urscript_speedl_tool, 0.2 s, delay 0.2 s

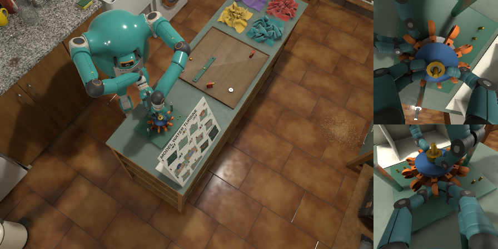R -159 1465 771, 42 57 -70, -86 0 -51, 6, tips 0 -13 146, 12 10 147, -12 10 147. L -122 1441 708, 0 100 0, 96 0 -29, 36, tips 0 27 129, 12 -26 131, -12 -25 131. Base. Camera 1520, 2 91 42, 100 -2 0

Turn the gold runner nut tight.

speedl(in_tool([0.000, 0.000, 0.000, 0.00, 0.00, 0.00]), a=5) # right
rq_move(255) # right
set_thumb([0.000, 0.000, 0.000]) # right
set_index([0.000, 0.000, 0.000]) # right
set_middle([0.000, 0.000, 0.000]) # right
speedl(in_tool([0.000, 0.000, 0.000, 0.00, 0.00, -1.67]), a=5) # left
rq_move(183) # left
set_thumb([0.000, 0.000, 0.000]) # left
set_index([0.000, 0.000, 0.000]) # left
set_middle([0.000, 0.000, 0.000]) # left
set_base([0.000, 0.000, 0.00])
